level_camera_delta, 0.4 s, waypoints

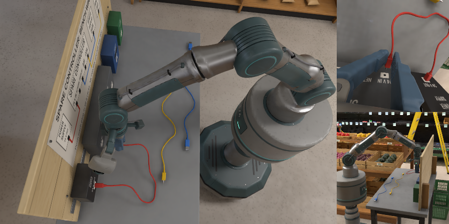R -99 870 270, -1 99 -13, -8 -13 -99, 12. Base. Camera 1801, 8 90 42, 100 -8 0

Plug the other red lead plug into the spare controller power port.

R496501500500497500488 B500500500
